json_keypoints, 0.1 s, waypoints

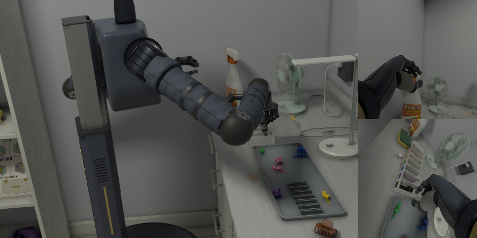R 486 -147 77, 13 -8 -99, 51 86 0, 9, tips 15 30 124, 15 64 126, 6 44 74, -10 40 66, -22 39 59. L 354 242 231, 89 -43 -13, -32 -40 -86, 15, tips 15 -32 124, 21 -62 125, 4 -62 125, -13 -62 121, -28 -64 109. Base. Camera -164 -1438 753, 23 89 -39, 96 -28 -8
{"right": {"points": [470.2, -137.0, 195.3, 478.4, -159.1, 76.8, 493.1, -134.5, 76.7], "thumb": [15.1, 30.2, 124.4], "index": [15.5, 64.1, 125.7], "middle": [6.2, 43.5, 74.4], "ring": [-10.3, 40.5, 66.2], "little": [-21.5, 39.2, 59.3]}, "left": {"points": [247.1, 293.9, 247.2, 348.6, 235.1, 216.4, 359.7, 249.0, 246.0], "thumb": [14.6, -31.9, 123.8], "index": [21.4, -61.5, 125.3], "middle": [3.6, -61.7, 125.2], "ring": [-12.6, -62.2, 121.2], "little": [-27.6, -63.6, 109.4]}, "base": [0.0, 0.0, 0.000]}

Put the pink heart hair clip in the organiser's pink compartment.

{"right": {"points": [436.2, -195.2, 191.1, 459.1, -229.0, 77.3, 475.1, -205.6, 77.2], "thumb": [15.2, 30.0, 124.4], "index": [15.2, 63.3, 125.7], "middle": [6.1, 43.7, 74.7], "ring": [-10.4, 40.5, 65.4], "little": [-20.8, 38.4, 58.6]}, "left": {"points": [246.8, 293.6, 247.4, 348.2, 234.8, 216.1, 359.6, 249.0, 246.5], "thumb": [15.2, -31.6, 124.1], "middle": [3.7, -61.8, 125.2], "ring": [-12.6, -62.3, 122.1], "little": [-27.5, -63.6, 109.4]}, "base": [0.0, -0.1, 0.000]}
